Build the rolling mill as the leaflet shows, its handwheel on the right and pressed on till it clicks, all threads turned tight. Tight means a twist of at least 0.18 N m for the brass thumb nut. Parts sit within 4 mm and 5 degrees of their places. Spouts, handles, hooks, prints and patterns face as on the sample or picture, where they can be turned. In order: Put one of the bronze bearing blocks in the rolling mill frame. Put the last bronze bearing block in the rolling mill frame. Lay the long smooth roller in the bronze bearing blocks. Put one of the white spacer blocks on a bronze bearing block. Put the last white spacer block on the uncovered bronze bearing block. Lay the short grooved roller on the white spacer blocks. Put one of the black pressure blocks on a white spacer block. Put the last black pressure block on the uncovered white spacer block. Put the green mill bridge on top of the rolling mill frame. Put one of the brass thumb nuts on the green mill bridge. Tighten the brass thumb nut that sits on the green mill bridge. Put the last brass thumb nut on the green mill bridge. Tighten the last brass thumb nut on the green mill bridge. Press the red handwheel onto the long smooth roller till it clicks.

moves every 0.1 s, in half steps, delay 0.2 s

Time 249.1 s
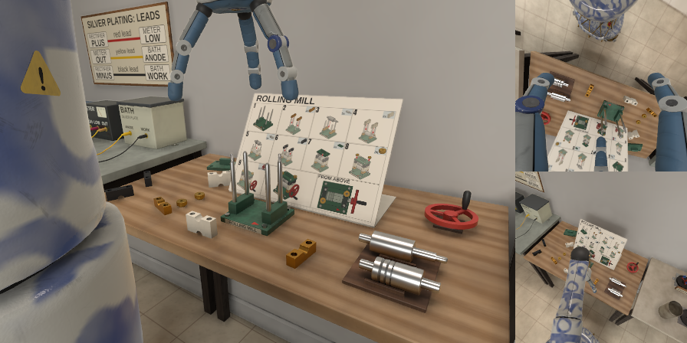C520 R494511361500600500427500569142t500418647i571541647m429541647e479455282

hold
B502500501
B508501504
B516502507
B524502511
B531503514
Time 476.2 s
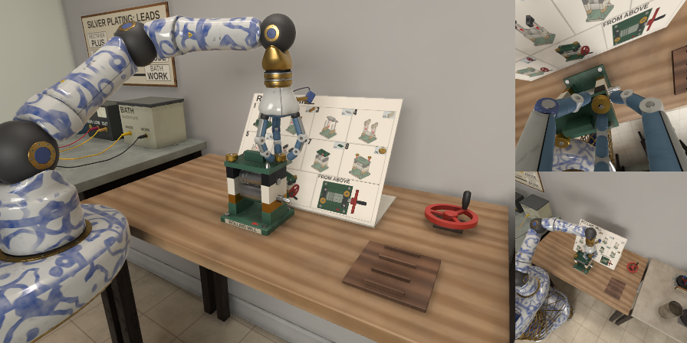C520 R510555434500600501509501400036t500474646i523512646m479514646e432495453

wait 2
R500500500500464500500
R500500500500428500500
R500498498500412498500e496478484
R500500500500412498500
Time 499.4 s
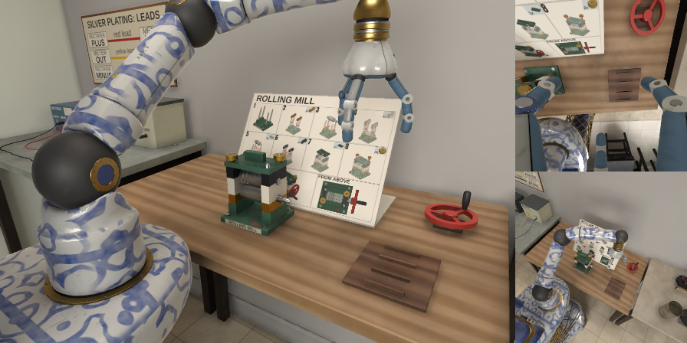C520 R552535405500600501537501407127t500429647i562536647m438536647e470486419

B499442500
B499443500
B500445500
B500449500
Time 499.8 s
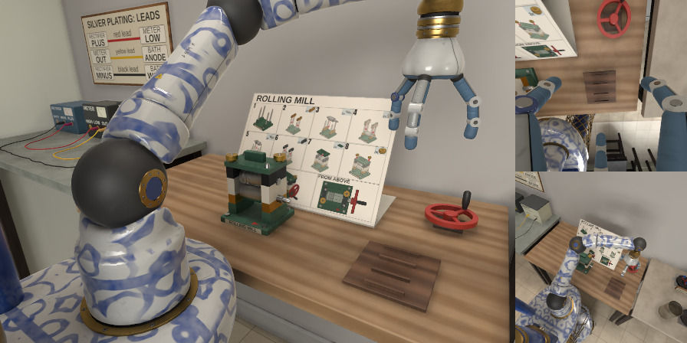C520 R573535391500600501537501407127t500429647i562536647m438536647e491486405

B500453500
B499458500
B500463500
B500469499
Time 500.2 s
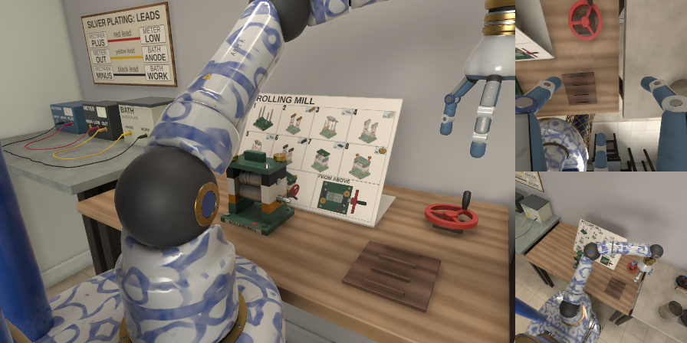C520 R590535379500600501537501407127t500429647i562536647m438536647e510486393

B500475500
B500482500
B500489500
hold
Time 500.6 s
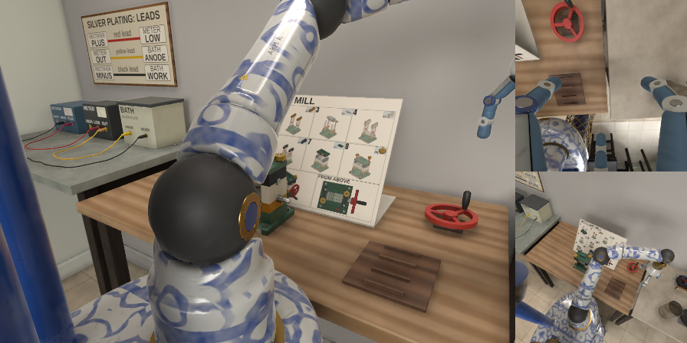C520 R601535371500600501537501407127t500429647i562536647m438536647e521486385

hold
hold
hold
hold
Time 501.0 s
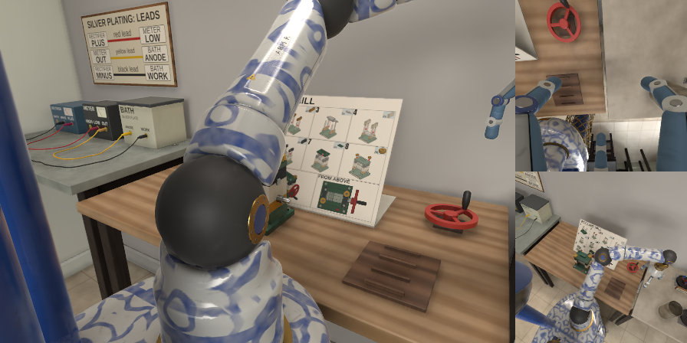C520 R602535371500600501537501407127t500429647i562536647m438536647e523486383

R500508510500490500500
R500522524500478500500
R501540544500458500500
R503554560500442500500
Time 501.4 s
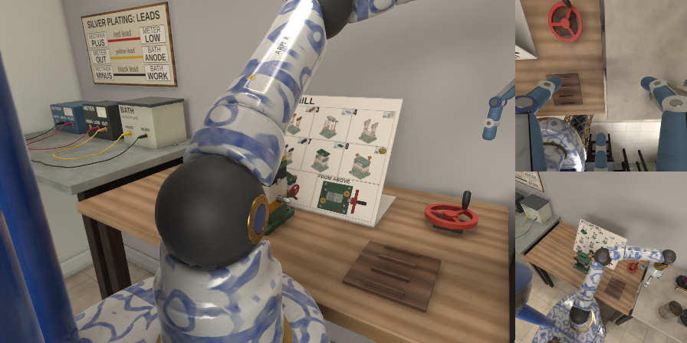C520 R602537372500600501541501409127t500429647i562536647m438536647e523486384

R503562570500434498500e494520522
R503566572500432498500e494524524
R501568574500430498500e498524520
R503568574500428500500e502526516
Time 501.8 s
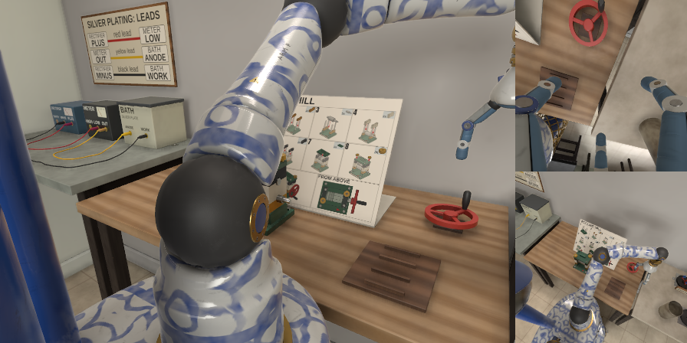C520 R603549385500600501575501434127t500429647i562536647m438536647e522489387

R503566572500428500500e506528516
R503566574500428500500e508530516
R503566574500430498500e510532516
R503566572502432498500e512536516
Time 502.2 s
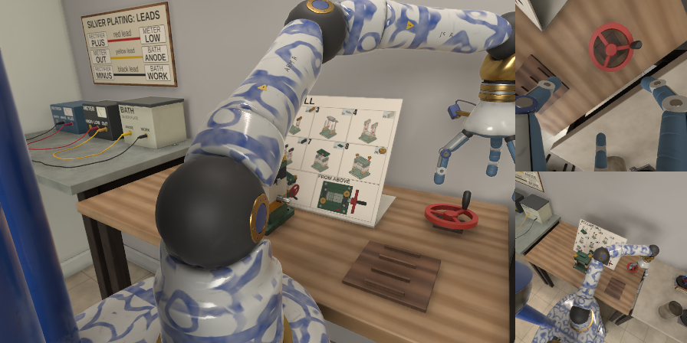C520 R603563401499600500598501482127t500429647i562536647m438536647e523495391

R503560560502438500500
R503552548500448500500
R501538530502464500500
R500526512502480500500
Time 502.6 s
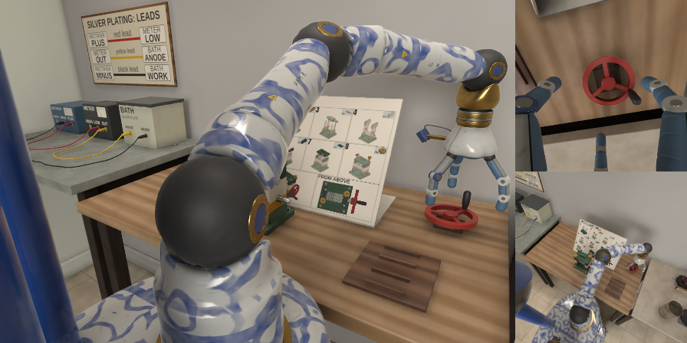C520 R604577415500600500596501530127t500429647i562536647m438536647e526503394

R500512502
R500504500500498500500
hold
hold
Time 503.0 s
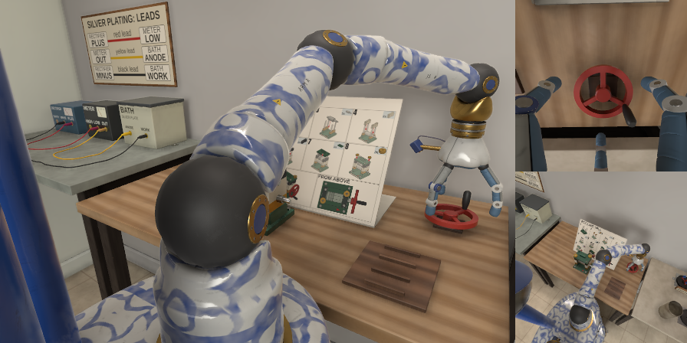C520 R604582418499600500591501542127t500429647i562536647m438536647e527506395

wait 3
R500506502
R498514506500498498500
R498526506
R498530506
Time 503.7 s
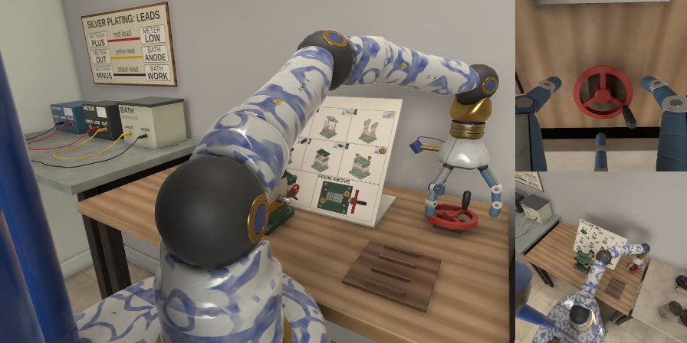C520 R604583418500600500591500542127t500429647i562536647m438536647e527506395

R500526504
R500516502
R500508500
hold
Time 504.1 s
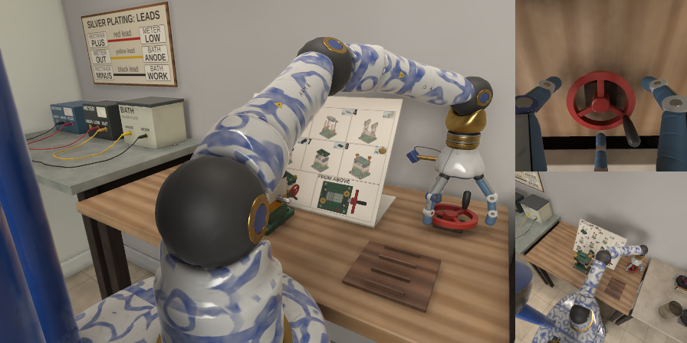C520 R603588419500600500590500543127t500429647i562536647m438536647e527508396

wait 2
Rt500507500i496497500m504498500
Rt500512500i491495500m508495500
Rt500512500i490494500m509495500
Ri490494500m509495500
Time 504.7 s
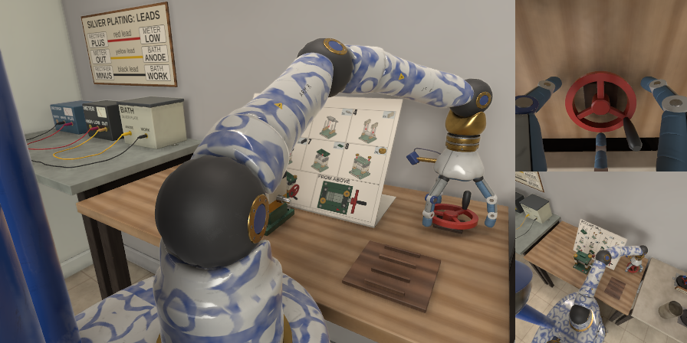C520 R603589419500600500590500543125t500430647i561535647m439535647e527509396

Rt500504500i490494500m509495500
Rt500494500i490494500m509495499
Rt500499501i493496500m506497500
Rt500516500i474486496m525486497
